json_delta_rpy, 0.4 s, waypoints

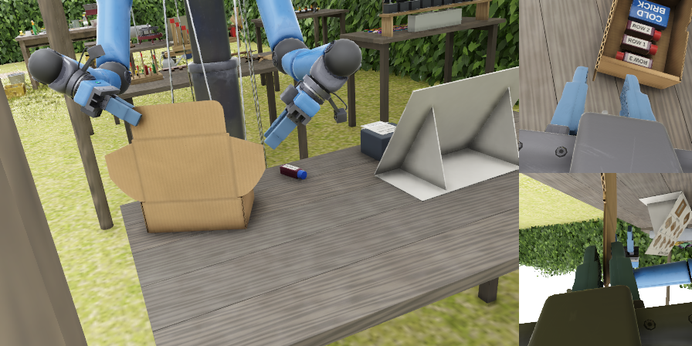R 598 -43 288, 12 83 -55, -98 2 -19, 13. L 592 247 215, 8 -72 -69, -100 -10 -2, 36. Base. Camera 1539 328 536, -91 -11 -39, -8 99 -11

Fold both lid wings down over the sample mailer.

{"right": {"position": {"x": -0.3, "y": -0.3, "z": -1.8}, "rotation": {"roll": 0.0, "pitch": 0.1, "yaw": -0.2}, "grip": 0.00}, "left": {"position": {"x": 0.7, "y": -0.4, "z": -0.7}, "rotation": {"roll": 0.1, "pitch": 0.5, "yaw": 0.2}}, "base": {"forward": -0.3, "left": -0.3, "turn_left": 0.0}}
